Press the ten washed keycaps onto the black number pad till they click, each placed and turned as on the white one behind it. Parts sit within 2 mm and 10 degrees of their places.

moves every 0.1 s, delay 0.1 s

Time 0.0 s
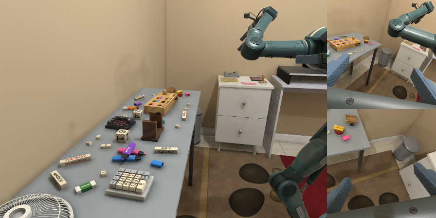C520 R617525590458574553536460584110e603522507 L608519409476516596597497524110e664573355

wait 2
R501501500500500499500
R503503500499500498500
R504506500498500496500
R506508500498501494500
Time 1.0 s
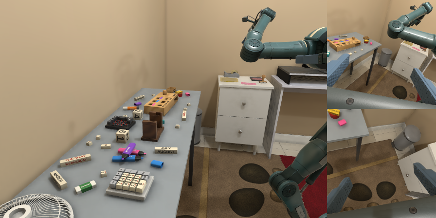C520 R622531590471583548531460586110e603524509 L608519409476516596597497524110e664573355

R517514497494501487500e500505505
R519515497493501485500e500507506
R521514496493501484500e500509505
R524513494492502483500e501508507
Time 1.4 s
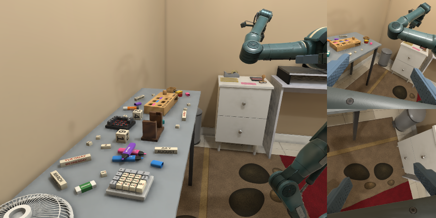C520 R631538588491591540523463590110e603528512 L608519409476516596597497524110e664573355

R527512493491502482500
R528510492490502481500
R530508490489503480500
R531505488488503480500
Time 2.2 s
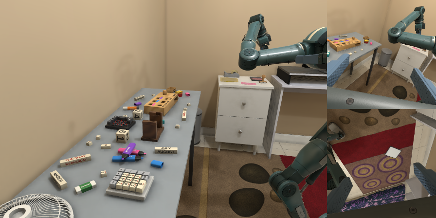C520 R657541577551586501517488598110e605537520 L608519409476516596597497524110e664573355

R527483481483507477500e506515516
R524478480482508477500e506514514
R520474479481510477500e506513514
R515470479481511478500e507513515
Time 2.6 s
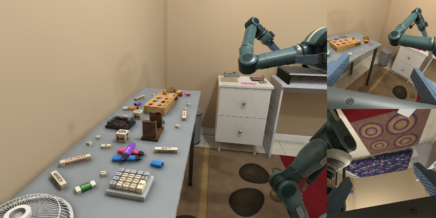C520 R668531568575560472529508595110e607543526 L608519409476516596597497524110e664573355

R508466480481513478500e507513514
R501464480481515478500e508513515
R494462482481516478500e509514515
R487461484482518479500e510512516
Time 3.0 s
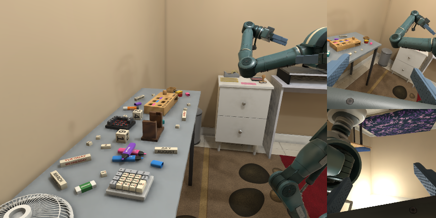C520 R669515559579521442554522582110e611549533 L608519409476516596597497524110e664573355

R480463488482521480500e511511517
R477466494479524484500e512509520
R476468498479529490500e513505525
R470464488489532490500e514503527
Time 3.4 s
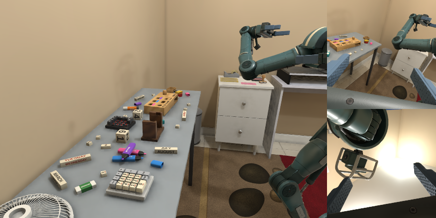C520 R659500556553483417584526548110e616552542 L608519409476516596597497524110e664573355

R457461467505531484500e516504526
R442469448518529478500e518505525
R434487442525529477500e519504525
R431508445528530479500e519503524
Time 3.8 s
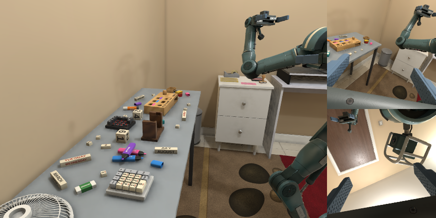C520 R635487537506495400600495506110e624554553 L608519409476516596597497524110e664573355

R431527451531530482500e520502523
R434543459532529480500e522501523
R448540474520528472500e522501521
R469522488500526466500e520503516
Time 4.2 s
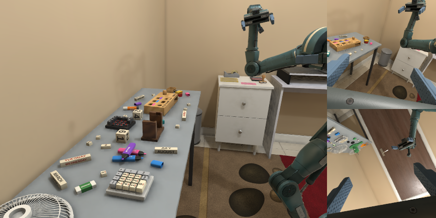C520 R607502520470540413584469457110e633554563 L608519409476516596597497524110e664573355

R483507495487524466500e517504512
R487501497483523467500e515503510
R488499497483521468500e513502509
R488500497482520469500e514501509
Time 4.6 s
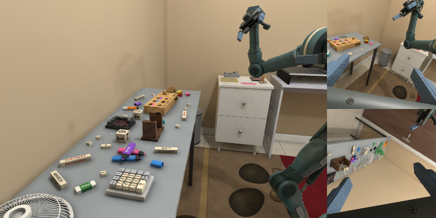C520 R600503519461538416539424447110e640555568 L608519409476516596597497524110e664573355

R487501498482520470500e515501509
R488501499482519471500e514500509
R488501499482518472500e513499508
R488501499482518473500e512498508
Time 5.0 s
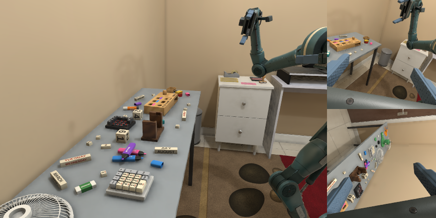C520 R594504518453534419487406468110e647555572 L608519409476516596597497524110e664573355

R488501499481517473500e512498507
R488501499481516474500e511497507
R489501499482515475500e511496507
R489502498482515476500e511496507
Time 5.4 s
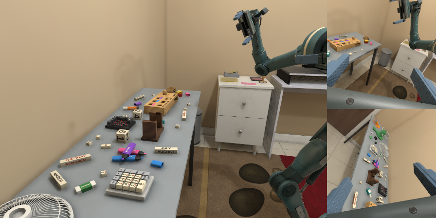C520 R589504518446531422447415504110e652553575 L608519409476516596597497524110e664573355

R489502499482514478500e510497506
R490502499482513479500e509496506
R491502498482513479500e509495506
R491502498482512480500e508495505
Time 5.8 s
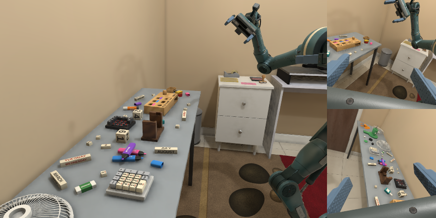C520 R584505517440528426427443538110e656551578 L608519409476516596597497524110e664573355

R492502499483511481500e508495505
R492502499483510482500e507495504
R492502498484510483500e506495504
R493503497485509484500e506495504
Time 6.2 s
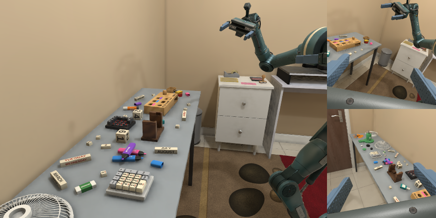C520 R581506517435526428424477560110e659549580 L608519409476516596597497524110e664573355

R494503497485508485500e506495504
R494502498485508486500e506495504
R494503498486507487500e505495503
R495506498488506487500e505496503
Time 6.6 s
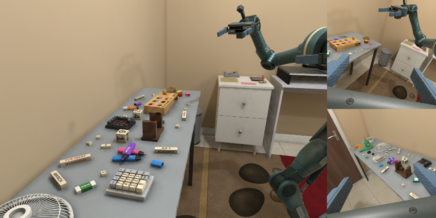C520 R578507515433524430430508571110e662546581 L608519409476516596597497524110e664573355

R496514498492506487500e506498503
R499525500499505490500e507502501
R502535502507502493500e509506500
R505538504513499496500e509507500
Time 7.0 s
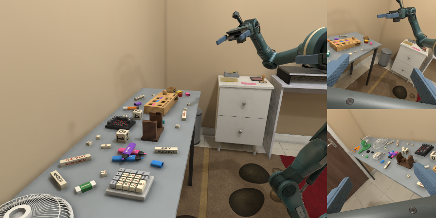C520 R577518515432533434437521575110e665547582 L608519409476516596597497524110e664573355

R507537506514498498500e509506499
R508533506513498498500
R507528506512498498500
R507524505511498498500
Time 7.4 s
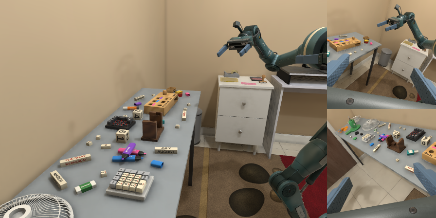C520 R580532518435548440436508576110e669550582 L608519409476516596597497524110e664573355

R507520505509498498500
R506517505507498498500
R504513504505499498500
R503509502504499499500
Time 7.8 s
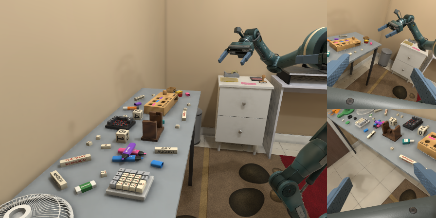C520 R583540520438556445434501575110e671552581 L608519409476516596597497524110e664573355

R502504501
hold
R500501500
hold
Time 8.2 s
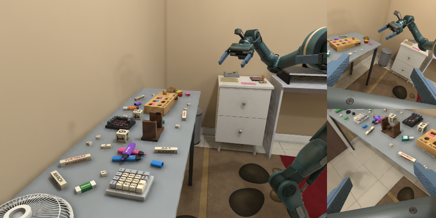C520 R583541520439557445433500575110e671552581 L608519409476516596597497524110e664573355

hold
L501504496499497500500
L502507492498493500500
L502509490497489499500
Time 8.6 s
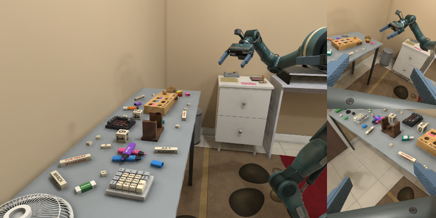C520 R583542520439557445433500575110e671552581 L609521407471517594596498529110e667574353

L502511488496487499500
L503513485496485499500
L504516483496484499500
L504521483496484498500
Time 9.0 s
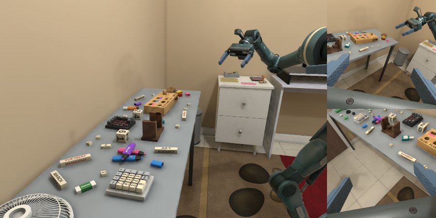C520 R583542520439557445433500575110e671552581 L610526401451523584586499550110e678577349

L503526483496484498500
L503532484496485498500e535516507
L503536486497487498500e535518513
L502533491498491498500e530515514
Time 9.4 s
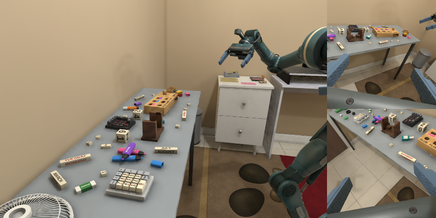C520 R583542520439557445433500575110e671552581 L611540394434529569573500569110e694584352

L501527495498495499500
L500518497499497500500
R500500500 L500511499
hold
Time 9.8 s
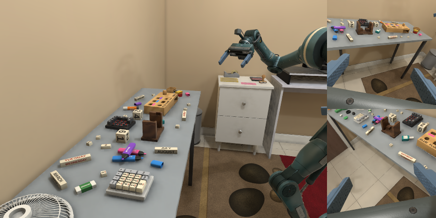C520 R583541520439557445433500575110e671552581 L611549392431530565569500573110e701587356

L500502500
hold
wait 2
B505500498
B513500493
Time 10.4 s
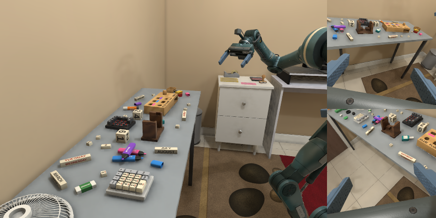C520 R583541520439557445433500575110e671552581 L611549392431530565569500573110e701587356

B522501488
B530501484
B538501480
B545500477
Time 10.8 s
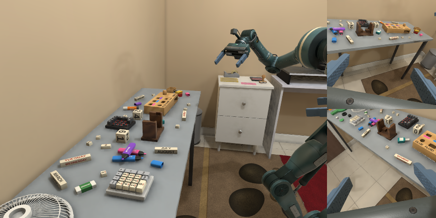C520 R576541523436557448436500577110e664552580 L598549393433530568572500570110e684587353

B552500473
B557500470
B562500468
B565500466
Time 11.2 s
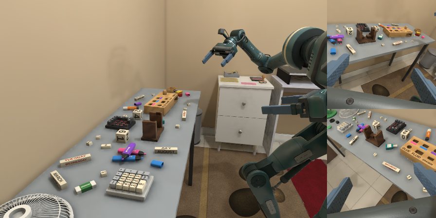C520 R558541529432557454443500582110e651552578 L570549398440530574577500563110e650587351

B566500465
B567500464
B568500464
B567500465
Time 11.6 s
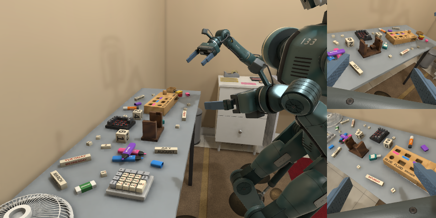C520 R538541539428557461453500588110e635552578 L535549408448530580584500554110e609587352

B563500467
B559500469
B554500471
B549501474
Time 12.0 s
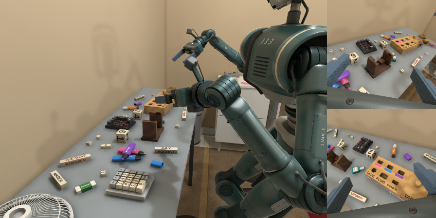C520 R519541551424557469462500592110e621552579 L503550420457531585589500546110e572587357

B542501478
B535501482
B527500486
B518500490
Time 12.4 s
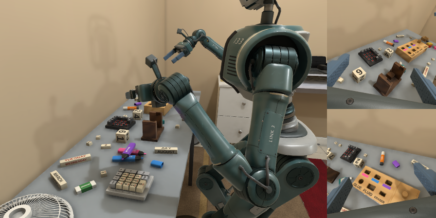C520 R508541559422557474468500595110e612552580 L483550430462531587592500540110e551587362

L501499500 B509500495
hold
hold
hold
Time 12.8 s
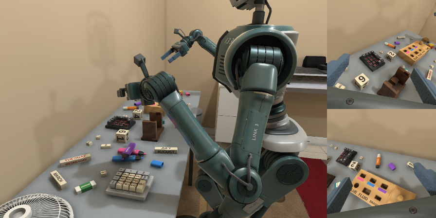C520 R506541561422557475469500595110e611552581 L480549432463531588592500538110e548587363

hold
hold
R507506498500497500460
R515513496500493499460
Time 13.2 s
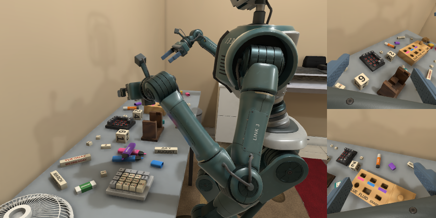C520 R508542560422557474468500595109e612554580 L480549432463531588592500539110e548587362

R520516494500488499460
R523517492501485498460
R528519491501483498460
R531521491501482498460
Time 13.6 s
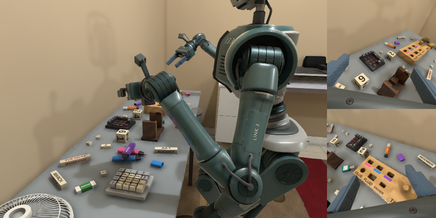C520 R518550557431559458448500586073e616562573 L480549432463531588592500539110e548587363

R533525491501481498460
R534529490502481498465
R533536490502482498500
R531542490501484498500
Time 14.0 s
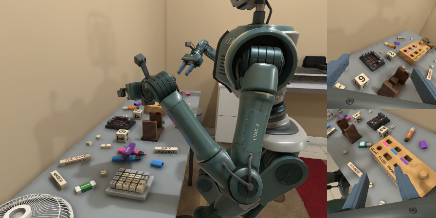C520 R533564552447562443426500568037e623569565 L480549432463530588592500539110e548587363

R525544492501487499500
R518542495501490499500
R511536497501493499500
R506529498501495499500
